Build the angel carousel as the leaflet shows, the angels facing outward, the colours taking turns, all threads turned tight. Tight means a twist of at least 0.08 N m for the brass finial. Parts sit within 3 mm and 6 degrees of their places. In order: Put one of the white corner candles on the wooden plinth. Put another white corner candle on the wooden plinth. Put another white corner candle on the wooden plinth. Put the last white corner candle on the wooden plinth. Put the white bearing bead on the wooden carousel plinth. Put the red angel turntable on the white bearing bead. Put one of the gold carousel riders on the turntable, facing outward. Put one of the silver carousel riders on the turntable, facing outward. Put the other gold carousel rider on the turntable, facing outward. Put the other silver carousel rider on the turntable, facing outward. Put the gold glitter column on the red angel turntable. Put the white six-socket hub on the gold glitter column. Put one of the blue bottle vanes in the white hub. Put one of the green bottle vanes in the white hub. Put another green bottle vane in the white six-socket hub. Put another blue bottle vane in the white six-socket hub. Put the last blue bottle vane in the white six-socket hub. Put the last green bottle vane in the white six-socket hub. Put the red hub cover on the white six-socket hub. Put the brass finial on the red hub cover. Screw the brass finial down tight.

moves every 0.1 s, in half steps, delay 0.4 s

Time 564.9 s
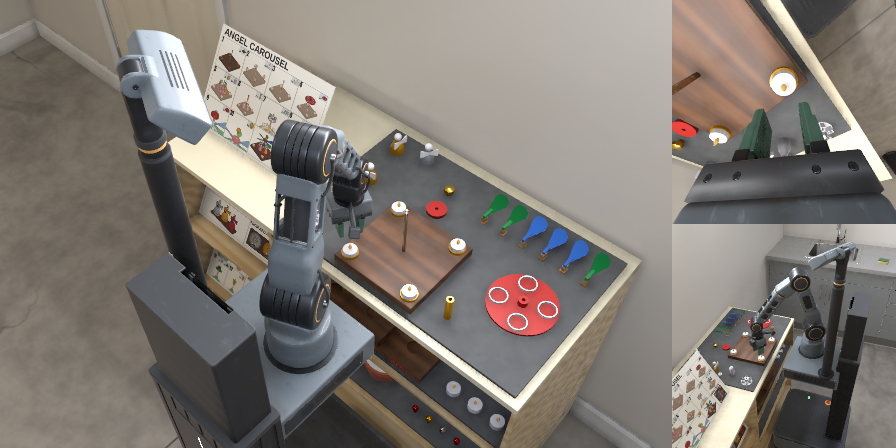C550 R504828528500600500404500474037e486717474

R500430606500548500500
R500456619500548500500
R498486629500548500500
R498510629500548500500
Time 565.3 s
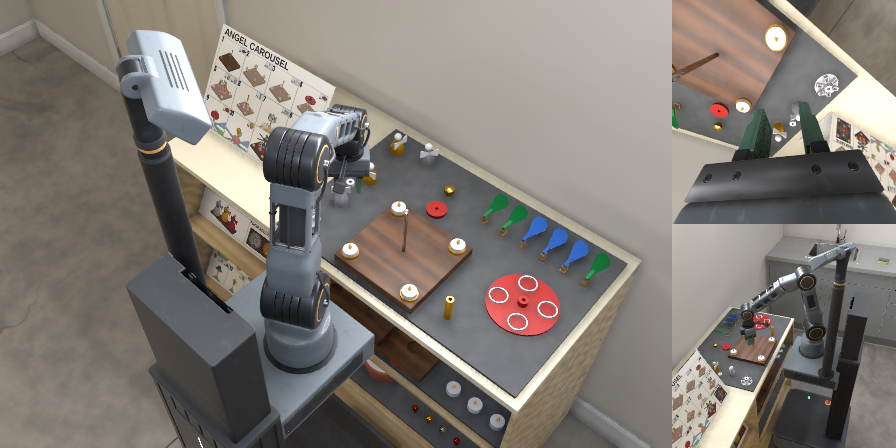C550 R504805541500600501400500505037e483715468

R499546616500550500500
R499580597502552501500
R500610566502552501500
R499624538502548501500
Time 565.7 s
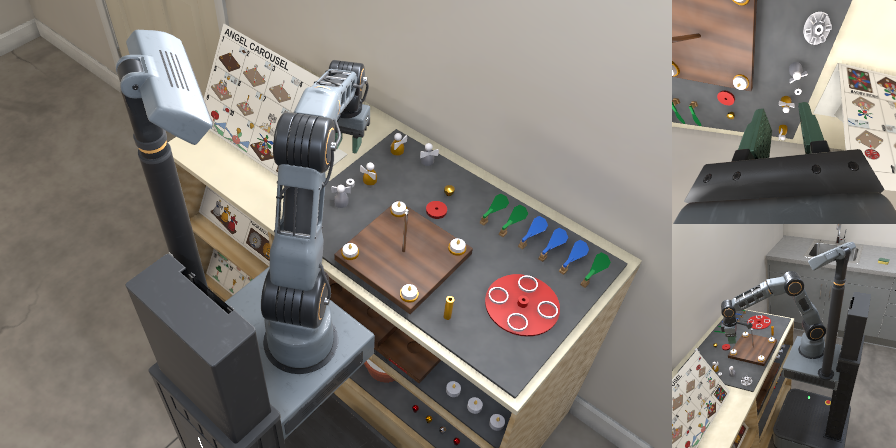C550 R504797565500600500407500538037e486720483

R500632519502544501500
R500634511503542499500
R501626509501540498500
R500610506500534500500
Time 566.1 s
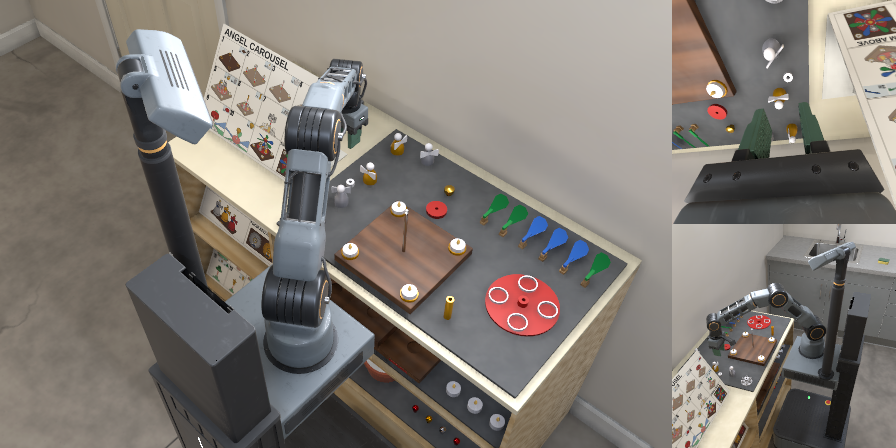C550 R504813583500600500427500568037e489733503

R501584504502524501500
R502556501502514501500
R500526500
R500508500
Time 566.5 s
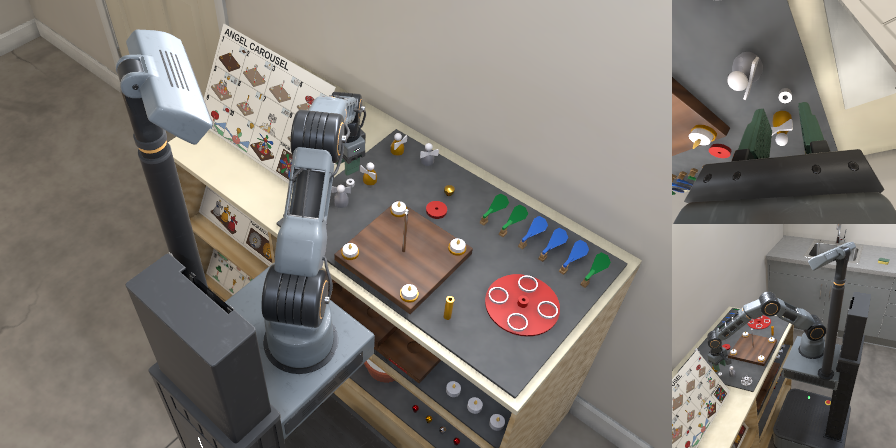C550 R504839585500600499450501587037e490744513

hold
hold
hold
R511508504500492500500
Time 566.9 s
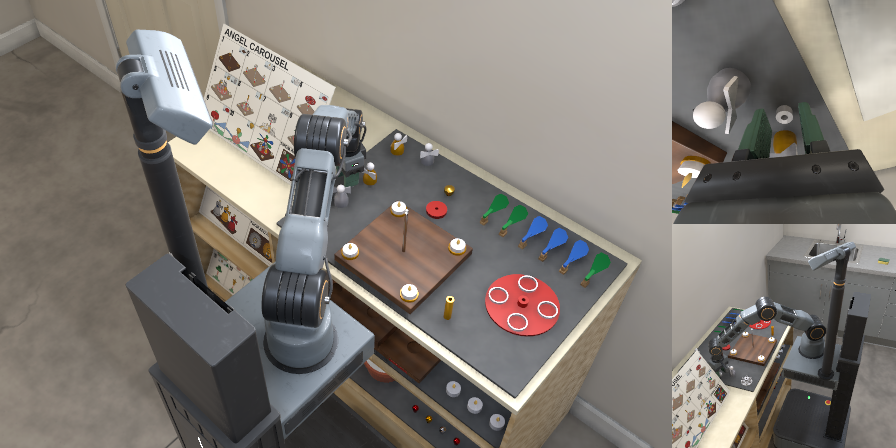C550 R504849586500600500458500591037e491751517

R520516509500484500500
R518526509500486500500
R509526505
R502518501
hold
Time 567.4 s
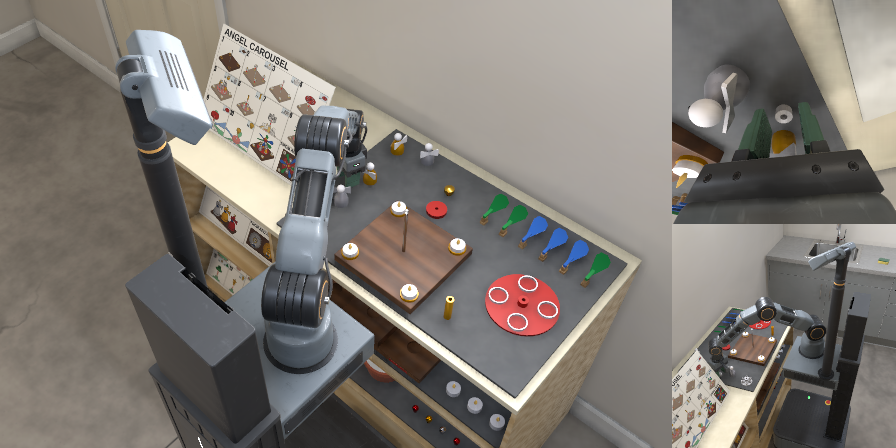C550 R505850586500600500455500589037e492751518

hold
R500500500500500500480
hold
hold
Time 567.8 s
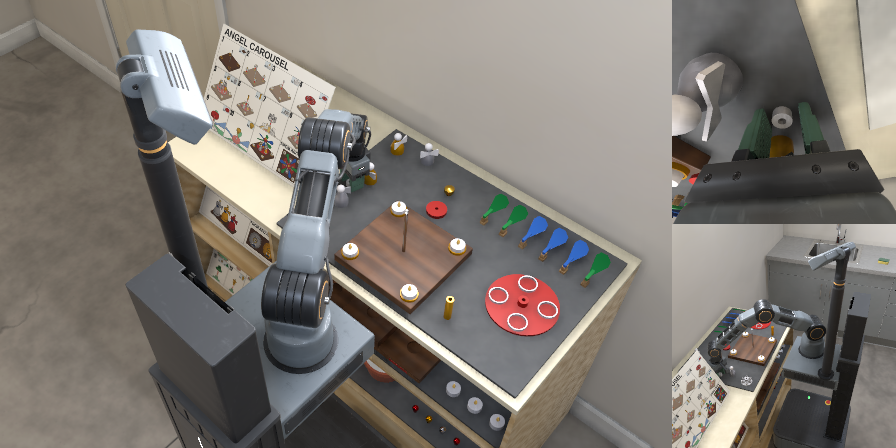C550 R507854587500600500451500587037e493755520

hold
hold
hold
hold
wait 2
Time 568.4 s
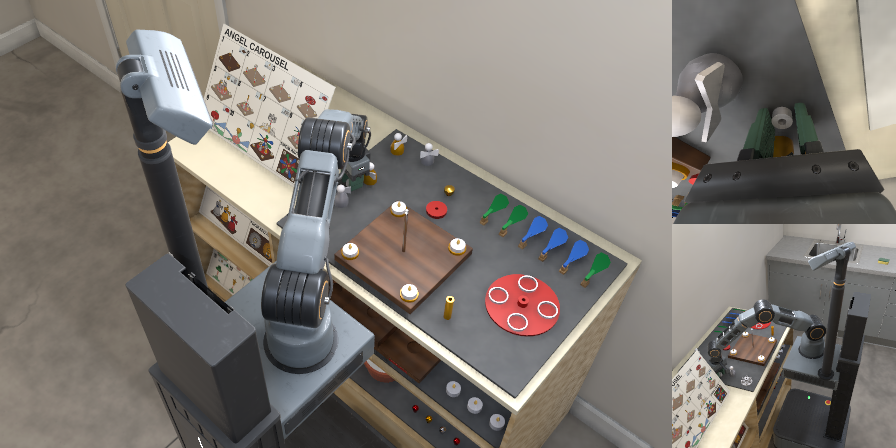C550 R507854587500600500451500587024e493755520

hold
R501482498
R500460494
R501434479500498500500
R501418462500494500500
R502398448500492500500
R503388437498492499500
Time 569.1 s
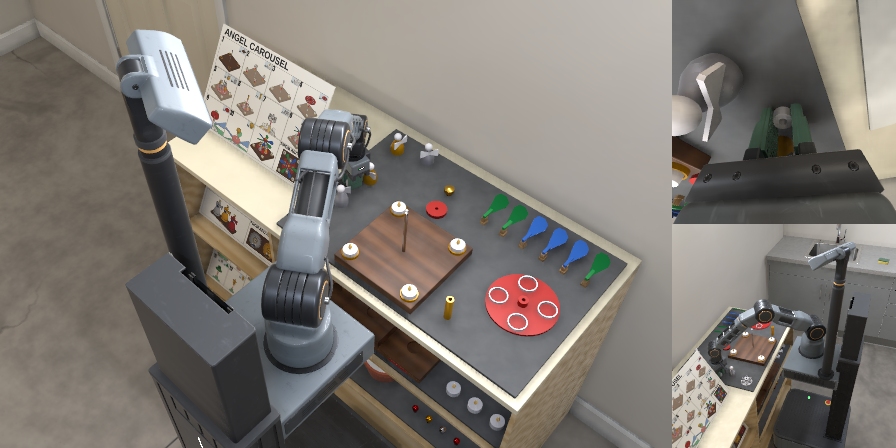C550 R507854587500600500451500587020e493754519

R517392434498492499500
R534414436498490499500
R557478459497490501500
R573546486497490501500
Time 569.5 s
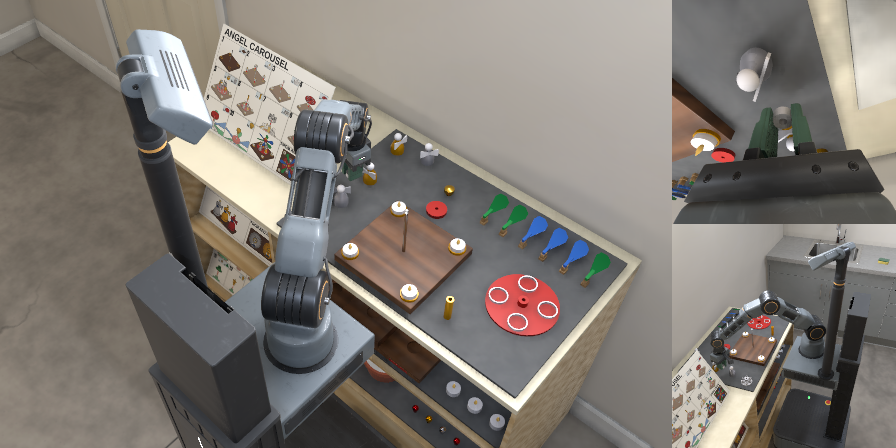C550 R507837580500600501448499585020e492741510

R572598513498490499500
R560612528500492500500
R548610532500492500500
R540598529503492499500
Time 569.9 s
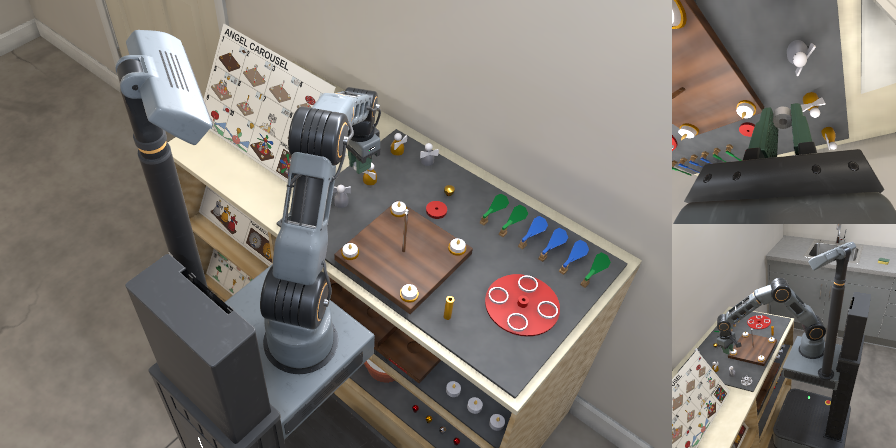C550 R513821568500600501442500582020e492730497

R527574518
R514550509
R505528504500498500500
R501516503
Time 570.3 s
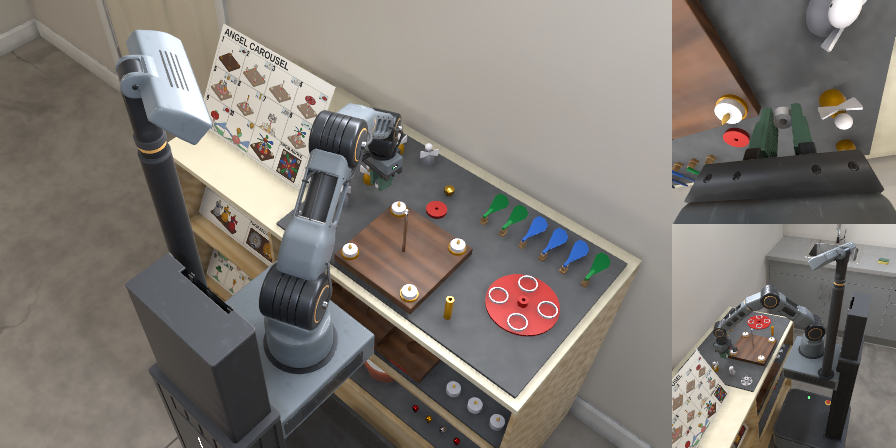C550 R526842572499600499437500578020e501743509

R499506502
R500504500
hold
hold
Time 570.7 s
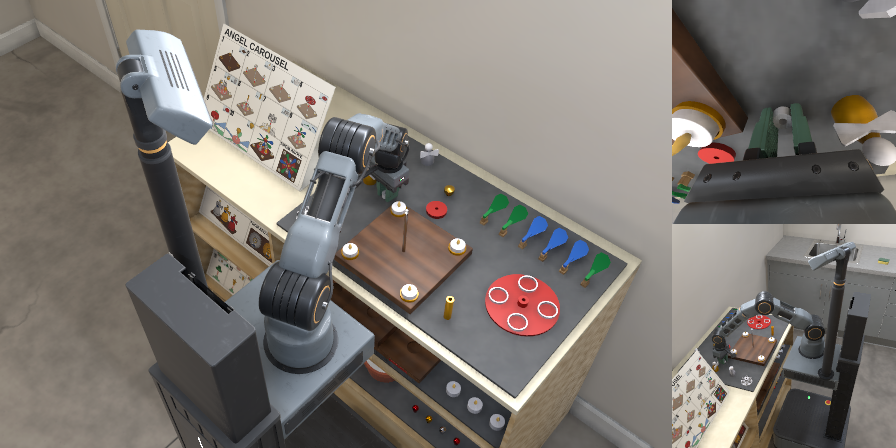C550 R530854575500600500435500576020e505751514

hold
R500502500500500500516
hold
hold
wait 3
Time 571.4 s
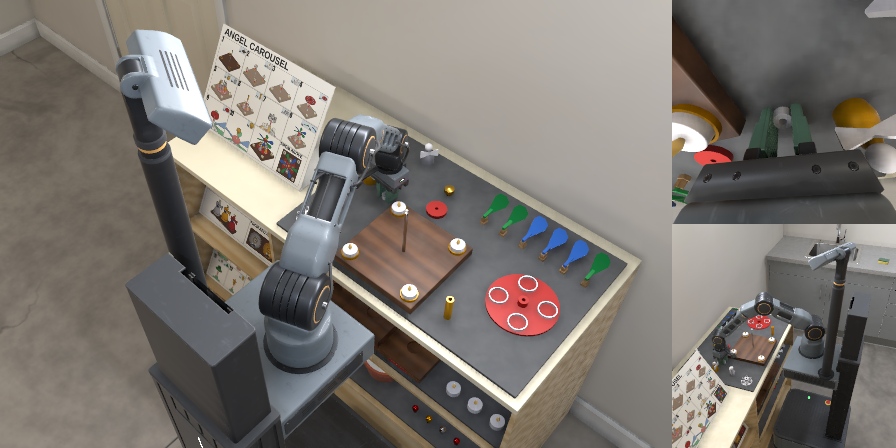C550 R530855575500600500435500576020e505752514

hold
hold
R500488500497500501500
R502476501493500508500
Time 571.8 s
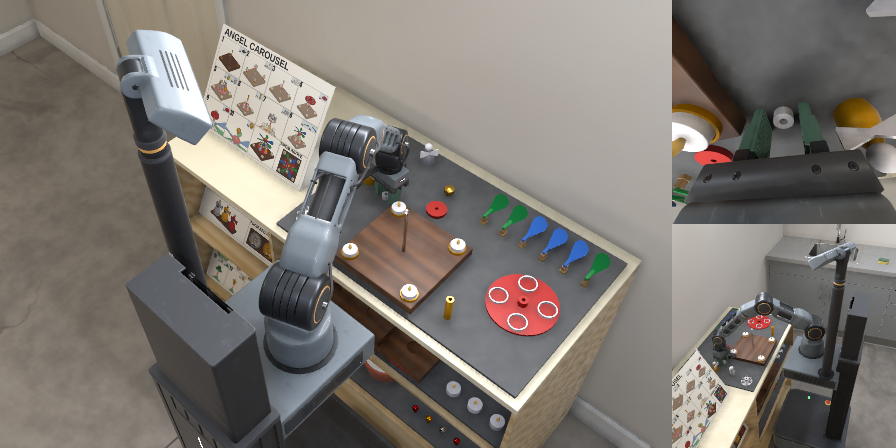C550 R530855575500600500435500576036e505752514

R504468506479500524500
R508470507464498540500
R508474507460496545500
R505478504464496540500
R501482503468498535500
R495494496475498529500
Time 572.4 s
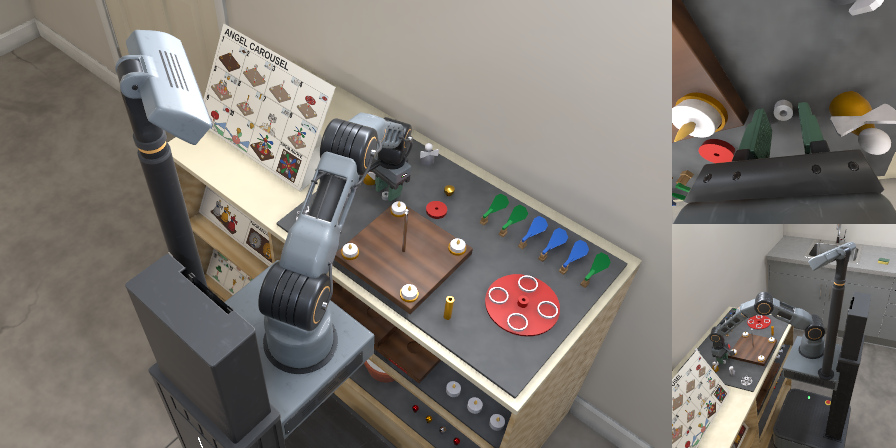C550 R531850575493600494435500576036e506754514

R491508490479498522500
R493508491489500513500
hold
R501500498499500502500
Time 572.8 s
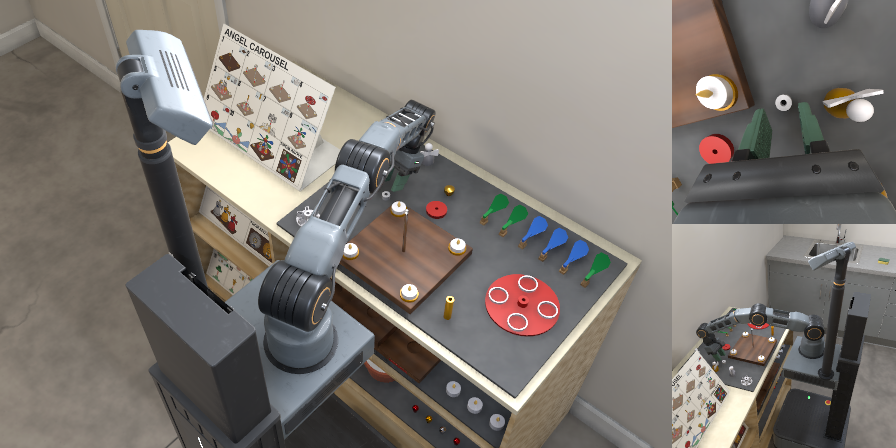C550 R532845577466589469433500574036e513775520

hold
hold
hold
R491510495
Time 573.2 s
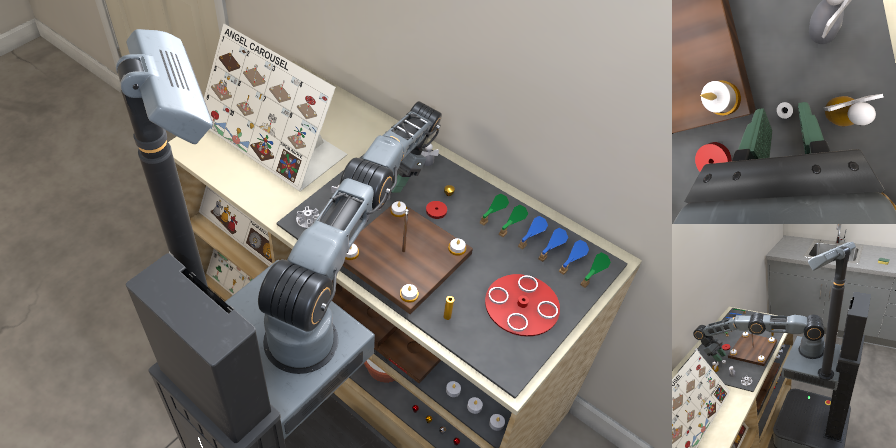C550 R531846576457581461433500574036e515787521

R484520490
R483524488
R488522487
R494514492498500499500
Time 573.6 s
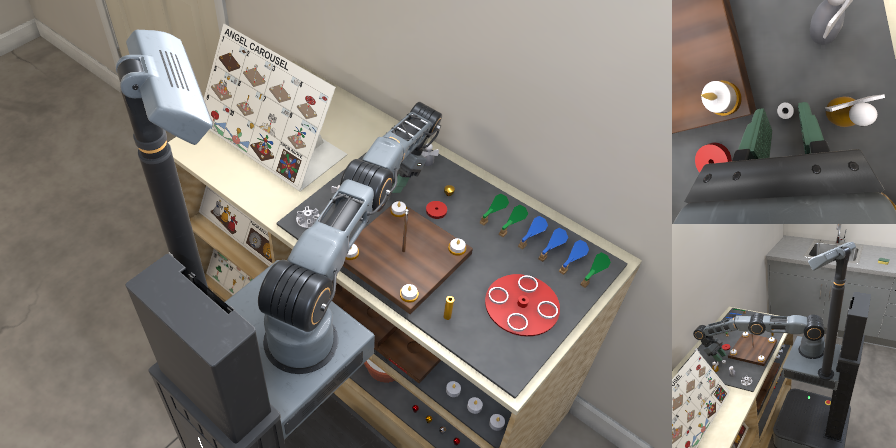C550 R531846575457581461433500574036e515788521

hold
R500502500
R500500500500500500481
hold
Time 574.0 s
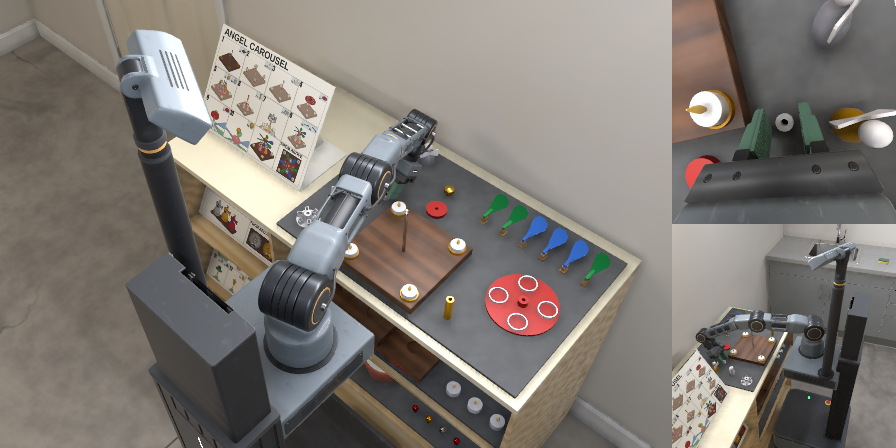C550 R528851573457581460433500574036e514783521

R500500500
hold
hold
hold
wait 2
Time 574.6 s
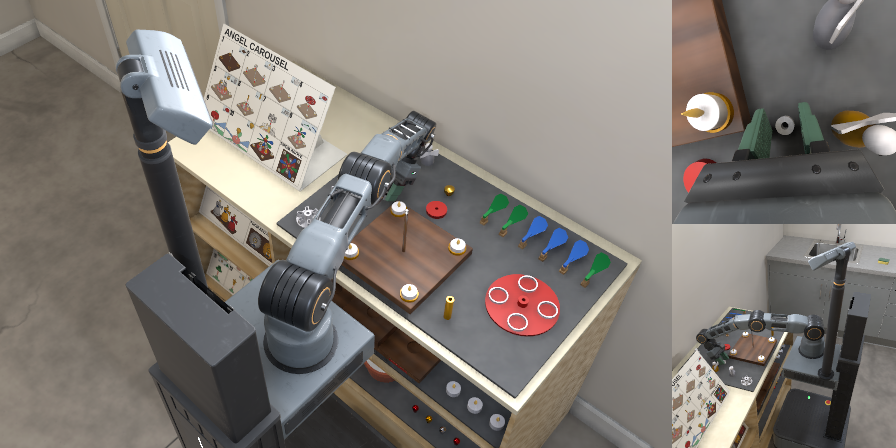C550 R527852573457581460432501574036e514783521

hold
R500500500500500500496
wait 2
R500482500
R501464498
R503444486500504500500
R506434470500510500500
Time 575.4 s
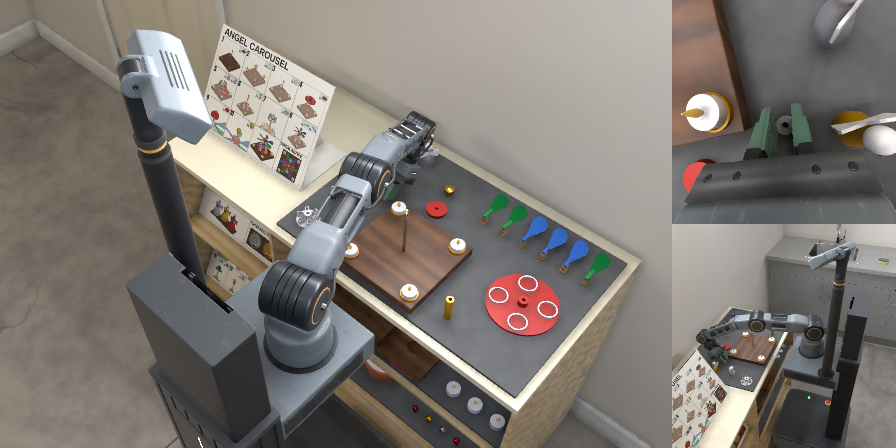C550 R527852573457581460432501574020e514783521

R515422441500518500500
R522416414500522500500
R526412399500524500500
R525412394500524500500
